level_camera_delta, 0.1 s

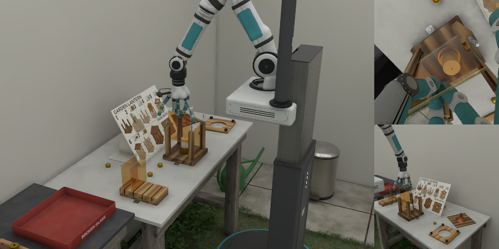R -42 823 1970, 1 100 0, 45 0 90, 1, tips 0 -7 146, 89 -29 145, 6 8 148, -6 8 148, -89 -29 145. Base. Camera 1073, 0 41 91, 100 1 0

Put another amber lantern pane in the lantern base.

R500546499500500500499t500515490i500500500m489487490r511486489l500500500 B500500500
